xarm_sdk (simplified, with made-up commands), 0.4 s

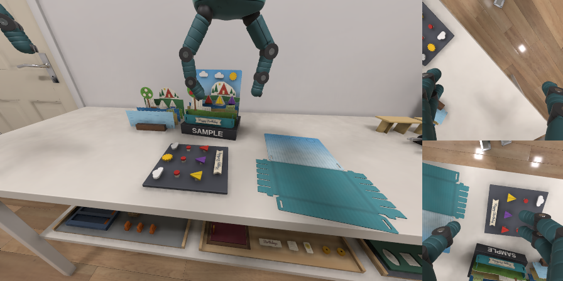R 418 -106 210, 0 -1 -100, 19 98 -1, 76, tips 0 -52 146, 12 42 147, -12 42 147. L 436 221 271, 0 0 -100, -42 91 0, 126, tips 0 75 145, 12 -74 147, -12 -74 147. Base. Head -15 30. Camera 195 -23 249, 84 -22 -50, -26 -97 0
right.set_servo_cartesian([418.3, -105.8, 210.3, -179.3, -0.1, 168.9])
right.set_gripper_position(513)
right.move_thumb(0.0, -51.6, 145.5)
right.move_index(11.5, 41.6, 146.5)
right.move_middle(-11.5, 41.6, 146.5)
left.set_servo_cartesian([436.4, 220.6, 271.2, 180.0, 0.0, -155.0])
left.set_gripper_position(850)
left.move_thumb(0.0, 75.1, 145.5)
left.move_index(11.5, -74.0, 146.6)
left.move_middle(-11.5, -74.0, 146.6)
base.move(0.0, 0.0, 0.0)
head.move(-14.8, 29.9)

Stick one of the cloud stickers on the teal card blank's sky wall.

right.set_servo_cartesian([446.3, -34.4, 144.9, -179.6, 0.1, 163.2])
right.set_gripper_position(302)
right.move_thumb(0.0, -36.8, 145.5)
right.move_index(11.5, 22.5, 146.6)
right.move_middle(-11.5, 22.5, 146.6)
left.set_servo_cartesian([436.4, 220.6, 271.4, 180.0, -0.1, -155.0])
